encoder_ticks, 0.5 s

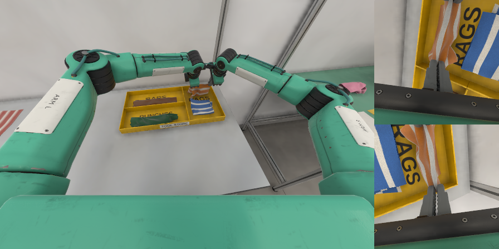R joints 82 29 -82 77 68 -67 -51, 794 -142 911, 45 17 -88, 87 14 47, 5. L joints 95 6 -104 67 73 -65 -14, 776 -34 911, 48 -1 -88, -87 -16 -47, 2. Torso joints 572. Base. Head 0 52. Camera 132 -1 1355, 61 0 -79, 0 -100 0
2978,2383,1120,2919,2826,1289,1462,5,3130,2118,861,2812,2882,1304,1894,2,572,0,0,2048,2048,2639

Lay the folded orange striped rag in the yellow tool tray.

2976,2392,1121,2931,2826,1289,1465,7,3130,2118,861,2821,2878,1301,1903,1,572,0,0,2048,2049,2639
